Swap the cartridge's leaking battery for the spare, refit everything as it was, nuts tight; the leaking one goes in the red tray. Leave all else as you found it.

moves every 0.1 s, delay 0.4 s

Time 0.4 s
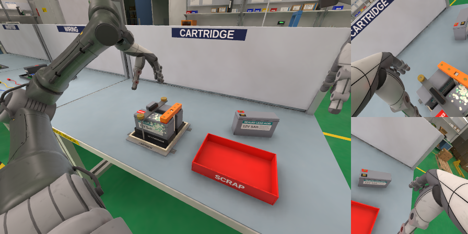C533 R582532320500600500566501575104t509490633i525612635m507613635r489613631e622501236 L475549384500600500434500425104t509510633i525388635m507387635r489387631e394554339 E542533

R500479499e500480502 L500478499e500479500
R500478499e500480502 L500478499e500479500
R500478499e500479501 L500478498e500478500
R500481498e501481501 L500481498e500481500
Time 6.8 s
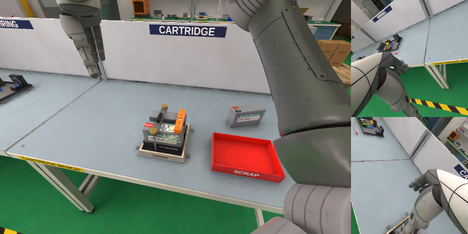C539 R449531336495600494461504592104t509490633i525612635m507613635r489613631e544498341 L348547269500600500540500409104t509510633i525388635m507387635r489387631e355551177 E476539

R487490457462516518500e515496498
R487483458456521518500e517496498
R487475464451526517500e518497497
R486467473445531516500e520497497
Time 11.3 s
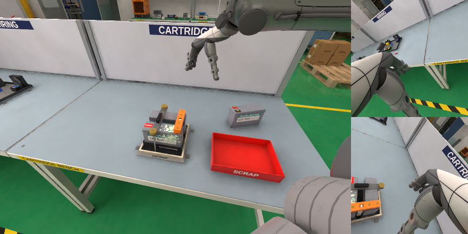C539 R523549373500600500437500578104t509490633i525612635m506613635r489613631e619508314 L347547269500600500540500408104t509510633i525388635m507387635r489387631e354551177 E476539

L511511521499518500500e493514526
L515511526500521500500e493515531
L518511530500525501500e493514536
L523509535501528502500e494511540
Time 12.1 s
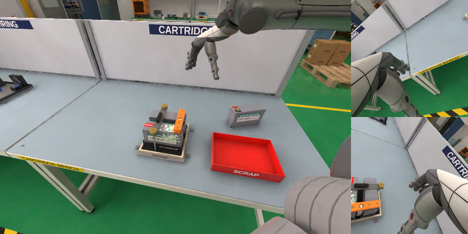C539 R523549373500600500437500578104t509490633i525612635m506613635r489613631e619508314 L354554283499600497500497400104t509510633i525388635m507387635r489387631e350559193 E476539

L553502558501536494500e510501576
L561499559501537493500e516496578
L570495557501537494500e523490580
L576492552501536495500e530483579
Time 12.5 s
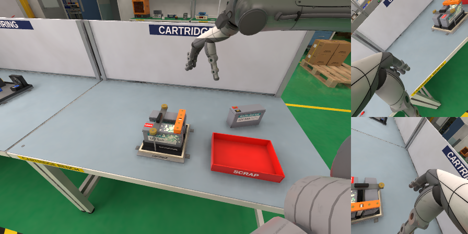C539 R523549373501600500437500578104t509490633i525612635m506613635r489613631e619508314 L366557301494600500456497410104t509510633i525388635m507387635r489387631e349562214 E476539

L577489545501534497500e534478571
Re500502502 L576488536502531499500e537472563
L572488528502528500500e538470554
L566489521501525501500e539471547
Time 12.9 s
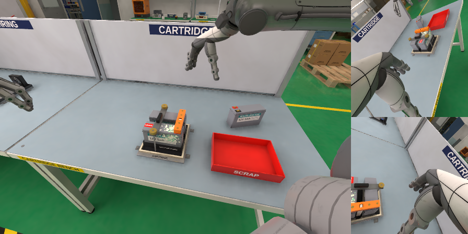C539 R523549373501600500437500578104t509490633i525612635m506613635r489613631e619508313 L391558325502600501417502444104t509510633i525388635m507387635r489387631e355559245 E476539

L558489516501522501500e537472538
L549492511501518502500e534476531
L539494507501514502500e529481523
L529495504501510501500e522486516
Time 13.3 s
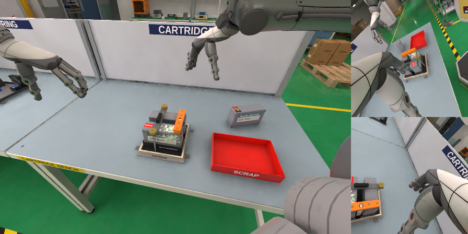C539 R523549372500600500437500578104t509490633i525612635m506613635r489613631e619508313 L421553341504600500401504486104t509510633i525388635m507387635r489387631e369548271 E476539

L518496501501506500500e514491510
L508498499
hold
L499499498500500500500
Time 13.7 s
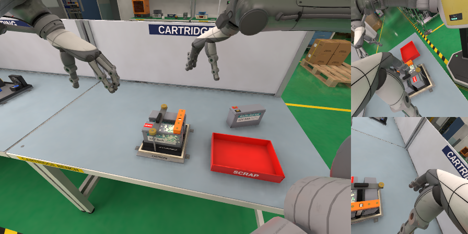C539 R523549372500600500437500578104t509490633i525612635m506613635r489613631e619508313 L442550347501600499401501513104t509510633i525388635m507387635r489387631e382538285 E476539

L499499499
L500499499
R496502499 L504503498
R488508501500500501500 L511508496
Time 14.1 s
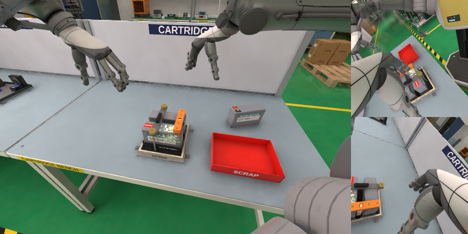C539 R523549372500600500437500578104t509490633i525612635m506613635r489613631e619508313 L447550348500600500402500519104t509510633i525388635m507387635r489387631e386535287 E476539

R477517503t500503501i500497501m500496500r500497500 L522517493t500497501i500503501m500503500r500504500
R466526505t501507501i500493501m500493500r500493500 L533526492t501493501i500507501m500507500r500507500
R458533507t501509500i500490500m500490500r500490500 L540532490t502490500i500510500m500510500r500510500
R455535508t502510500i500490499m500490500r500490500 L543535489t502490500i500510499m500511500r500510500
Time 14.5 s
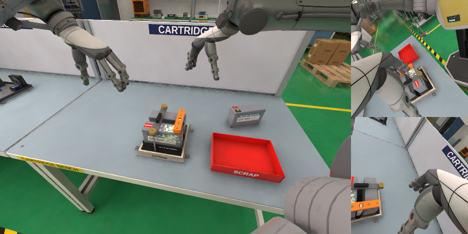C539 R523550372500600500437500578104t509490633i525612635m506613635r489613631e619508313 L447550348500600500402500519104t509510633i525388635m507387635r489387631e386535287 E476539

R455535507t502509500i500491499m500490500r500490500 L543534489t501491499i500509499m500511500r500510500e510519508
R457534506t502510500i500491500m500490500r500490500 L543533489t501491500i500509500m500510500r500510500
R463529505t502510500i500490500m500489500r500489500 L537528490t502490500i500510500m500510500r500510500
R472521504t502510500i500490500m500489500r500489500e473506519 L528521492t502490500i500510500m500510500r500511500
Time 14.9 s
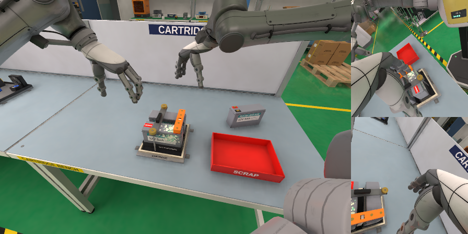C539 R513558374500600500437500578095t510495634i525606636m506607635r489608631e610507322 L457558346500600500402500519095t510505634i525394636m506393635r489392631e388541289 E476539

R482511502t502510500i500490500m500489500r500489500 L516512495t502489500i500510500m500511500r500511500
R492504500t502510500i500490500m500489500r500489500 L506505497t502490500i500511500m500511500r500511500
Rt502509500i500494500m500495500r500495500 L501500498t501491500i500510500m500505500r500505500
R500498499501499500500t500503500i500495500m500495500r500495500 Lt500498500i500505500m500505500r500505500
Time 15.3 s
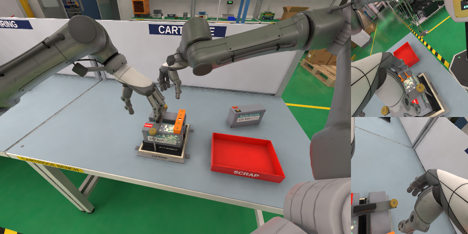C539 R494574378500600499437501578066t512509634i525592635m506592635r489593631e596510334 L477573341499600500402500519066t512491634i525408635m506408635r489407631e393548293 E476539

Rt500502500i500496500m500497500 L499499499500499500500t500498500i500503500m500504500
Rt500499500i501500500m500499500r500497500 Lt500501500i500499500m500501500r500503500
Rt501513498i500493499m500497499 Lt501489498i500507499m500502499
Rt500501500i500499500m500499500 Lt500500501i500501500m500501500
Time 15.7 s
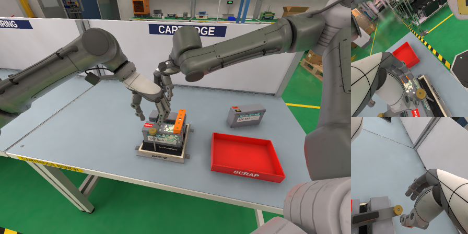C539 R489577379500600500437500578042t514522634i525580635m506579635r489580631e591510337 L481577341500600500402500519040t514478634i525422635m506421635r489420631e394550294 E476539

Rt500501500 Lt500499500m500501500
Rt499496501
hold
Li500499500
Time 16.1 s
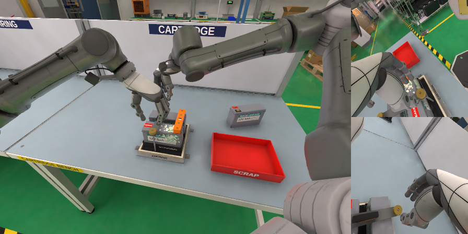C539 R489577379500600500436500577035t514525634i525576635m506576635r489576631e591510337 L481577341500600500402500518034t514475634i525425635m506423635r489423631e394550294 E476539

hold
R500499498500501500500 L500499498500501500500
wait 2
R499499499
hold
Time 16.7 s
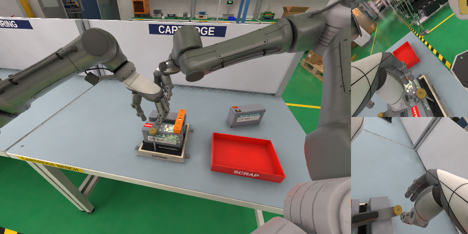C539 R489577379500600500436500577034t514525634i525576635m506576635r489576631e591510337 L481577341500600500402500518033t515474634i525424635m506424635r489424631e394550294 E476539

hold
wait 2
R499499498 L499498498
hold
hold
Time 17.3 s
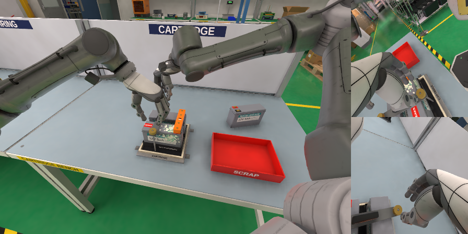C539 R489577379500600500437500578034t514525634i525576635m506576635r489576631e591510337 L481577340500600499402500519033t515474634i525424635m506424635r489424631e394550294 E476539

R499499498
hold
R499500498 L499501498
R499507499 L499508498501500500500
R499516499 L499516498
R499523499 L500523499
R500525498t500502500i500499500m500498500r500498500 L500526499i500501500m500501500r500502500
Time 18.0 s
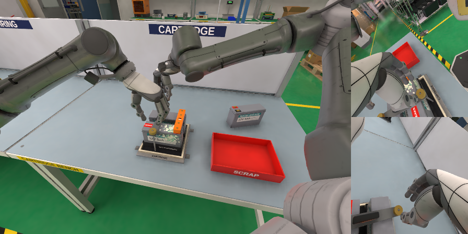C539 R489577379500600500437500578034t514525634i525576635m506576635r489576631e591510337 L481576340500600499402500519033t515474634i525424635m506424635r489424631e394550294 E476539

R500520498t501506500i500495500m500495500r500495500 L500521499t500497501i500505500m500505500r500505500
R499513498t501509500i500492500m500492500r500492500 L500513498t501493501i500508500m500508500r500508500
R499506498t501505500i500493500m500495500r500495500 L500505498t502490500i500507500m500505500r500505500
Rt500501500i500495500m500495500r500495500 Lt501495500i500505500m500505500r500505500
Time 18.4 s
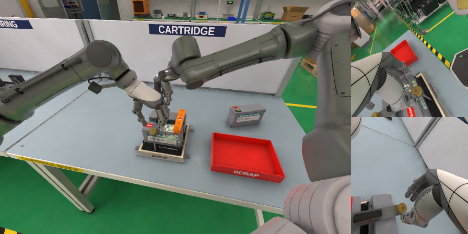C539 R488584379500600500437500578034t514525634i525576635m506576635r489576631e591513339 L481584340500600500402500519033t515474634i525424635m506424635r489424631e393554293 E476539

Rt500506498i500498499m500499499r500495500 Lt500499499i500500499m501500500r500505500
Rt503525491i498488495m500494497 Lt502476492i498512496m500506498
Rt505539482i497480491m500490495r500497500 Lt506456478i497524490m499512494r500503500
R499498499500497500500t506546476i497475489m500487495 L499499498500497500500t509444464i496532485m499517492
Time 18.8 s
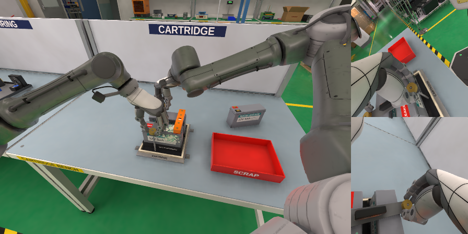C539 R488589378500600500437500578021t515531635i525568635m506568635r489569631e590517340 L481589340500600500402500519020t515468635i525432635m506431635r489431631e393558293 E476539

R499498499500484500500t507550471i496471487m499486494e502497498 L500499498500485500500t508446465i496531484
R499498499500470500500t508553466i494469485m499484493 L501499499500471500500t508448467i495531485m500518492r500501500
R499498500500462500500t507549469i491477488 L501499500501462499500t507452472i496527487m499518492
R499499501500461500500t506543476i493479490m501487494 L500499500501460499500t505457477i496523490m499516493
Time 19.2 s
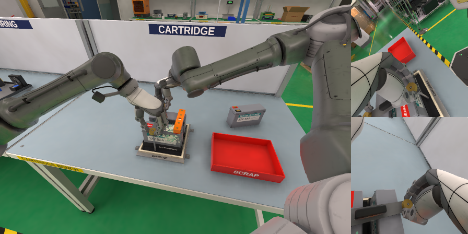C539 R489589378500600500437500577016t516534633i525567635m507566634r489564631e591517340 L481589340500600500402500519016t516466634i525434635m506433635r489436631e393558293 E476539

R499499502500460500500t504536482i495481492m501489495 L500499500501460499500t504463482i497519492m499513495
R499499502500460500500t503529487i497484494m501490496 L500499501500460500500t503470487i498516494m500511496
R499498503500460500500t503528488i501484494m500490496 L500500501500460500500t502475490i498513495m499510496
R498498502500460501500t503527489i499486495m500490496 L500500500500461500500t501479493i497512496
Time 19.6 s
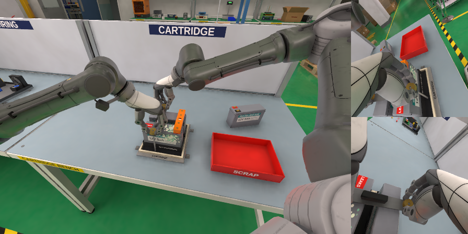C539 R489589379500600500411501546013t516537633i527564634m505567635r489564631e592516339 L481589340500600500402500478015t516464633i525435635m507432635r489437631e387558289 E476539

R498498502499460501500t503527489i499487495e477523517 L499500500500461500500t501479493i498511496
R498498501499463500500t502521492i499490496m500492497 L499499500500463500500t501484495i499508497m500507497
R497498501500475500500t501507498i499497499m500497499 L498499500501475500500t500494498i500503499m500502499
Rt500499500i499500500m499500500 Lt500499500i500499500m500499500
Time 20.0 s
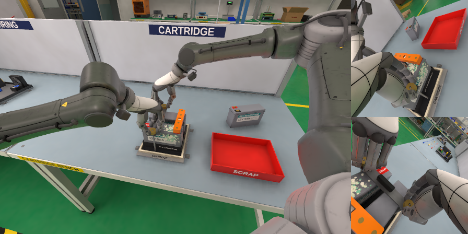C539 R489589379501600500400501492015t516536633i524565634m506569635r489564631e589519342 L481589341500600500429500429015t516465634i525435635m506431635r489437631e384557287 E476539

R497498500i499501500m500501500r500501500 Lt500499499r500499500
Rm500501500r500502500 L498500499t500499499i500499500m500499500r500498500
Rt500501500i500501500m500502500r500502500 Lt500500499i500499500m500499500r500498500
Rt500500499i500502500m500503500r500503500 Lt500502500i500497500m500497500r500496500
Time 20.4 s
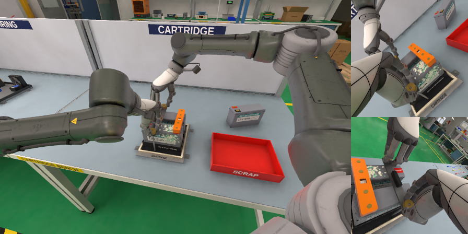C539 R489589379500600499413499452017t516535633i524566635m506570636r489564631e581526347 L481589340500600500464500407017t516467634i526434635m506431635r489437631e388557290 E476539

Ri500502500m500501500
Ri500502500 Lm500499500
Ri500501500m500499500 Lm500501500
Rt500501500i501501500r500503500 Lt500501500r500496500
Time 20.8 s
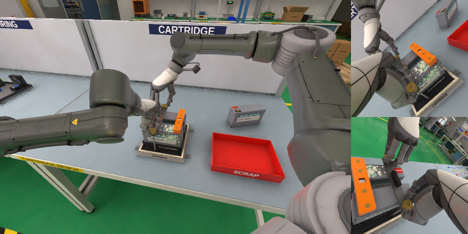C539 R489589379500600500413500451022t515532634i524568635m506572636r489565631e581527347 L481589340500600501465500406021t516468633i526432635m506430635r489435631e388557290 E476539

R499499500t500509498i500496499m500497498r500499500 L499499500i499500500
R498499510t501518496i500491498m500495498 L494500507
R499500516t502521494i499490497m500494498r500498500 L492500512
R505500504500501500500t501516495m500497499 L508500504500501500500
R514500483t499504499i498489497m500498500r500498500e518494492 L528500490500502500500
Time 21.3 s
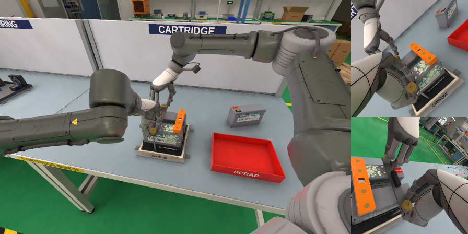C539 R489589379500600500413500451024t515531633i524570635m506572636r489568631e581527347 L481589340500600500464500407024t515469634i526430635m506429635r489431631e388557290 E476539

R521499467500502500500t498498501i499491498m500501501 L534499475500502500500t500497500
R520499461500502499500t499499500i500492498m500502501 L523498470500502500500t501492500i500499500m501499500
R502499477500502499500t499498500i500499500 L497498482500502500500
R482500499500502499500t498491502i501507502m501501500r501501499 L473499501500502500500t500499500e476499484
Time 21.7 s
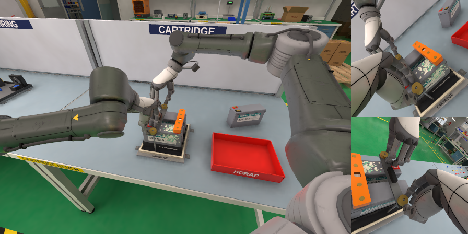C539 R489589382500600499412499452011t517542631i525572635m506566633r489567631e581528348 L481589343500600500464500407027t515473634i525429635m506429635r489428631e389557290 E476539

R471501522500502500500r500503499 L461500514500502500500
R475500534500502500500r500504499e466507514 L462501517t500501500r499509498
R492498531500502501500r500500499 L481500518500501500500m498508498r500503499
R509499517500502500500t501505499 L502500517500502500500i499506499r499500500
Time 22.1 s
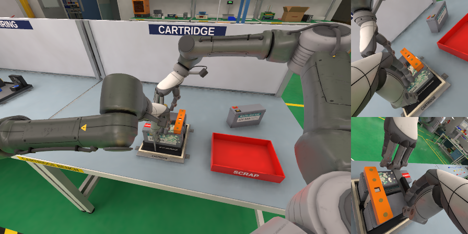C539 R494589371500600500411500454012t517538632i524564633m506569635r488572633e589525344 L489589335500600500461500408024t515470634i525429635m507429635r489426632e392558293 E476539

R520498495501502500500 L525498503500502500500i500504500m500501500r500499500
R521498476501502500500 L537498486500502500500i500501500
R518498463500502500500e527492487 L532498472500502500500
R514499463500502500500i500495499e522491488 L518499470500502500500t501493498i500499500m500499500
